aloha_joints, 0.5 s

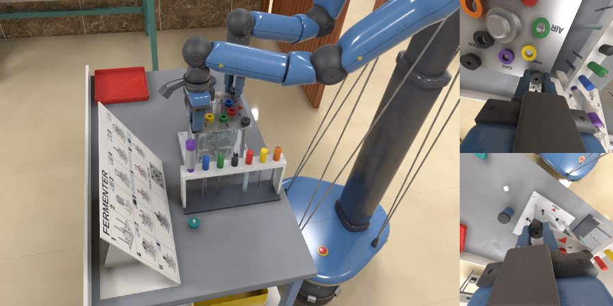R joints -20 11 99 0 -110 159, 473 -73 197, 0 0 -100, -65 76 0, 27. L joints -17 35 63 0 -97 -158, 615 58 199, 1 0 -100, -8 100 0, 27. Torso joints 834. Base. Camera 778 895 959, -21 -66 -72, -97 24 7
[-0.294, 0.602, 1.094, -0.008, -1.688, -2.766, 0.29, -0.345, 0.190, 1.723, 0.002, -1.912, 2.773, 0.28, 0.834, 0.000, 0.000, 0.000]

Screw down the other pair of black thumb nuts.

[-0.296, 0.604, 1.092, -0.008, -1.691, -2.930, 0.00, -0.344, 0.189, 1.726, 0.002, -1.915, 2.933, 0.00, 0.834, 0.000, 0.000, 0.000]
